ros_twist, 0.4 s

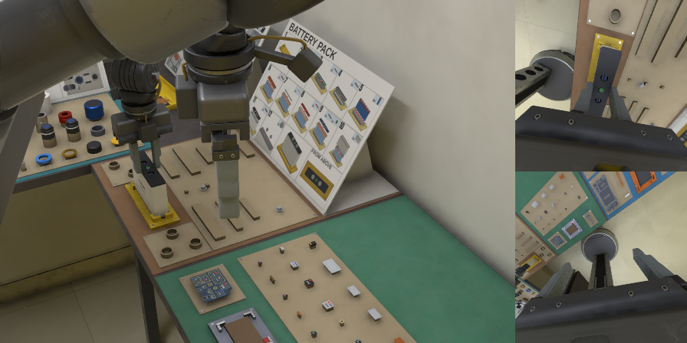R 372 -107 458, 0 0 -100, 0 -100 0, 110. L 232 486 100, 0 0 -100, 93 36 0, 30. Base. Camera 350 -723 868, 8 83 -55, 99 -10 -1

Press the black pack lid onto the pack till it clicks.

right_twist: {linear: {x: 0.000, y: 0.000, z: 0.000}, angular: {x: 0.00, y: 0.00, z: 0.00}}
right_gripper: {position: 0.110}
left_twist: {linear: {x: 0.001, y: 0.001, z: -0.002}, angular: {x: 0.00, y: 0.00, z: 0.00}}
left_gripper: {position: 0.041}
cmd_vel: {linear: {x: 0.000, y: 0.000}, angular: {z: 0.000}}
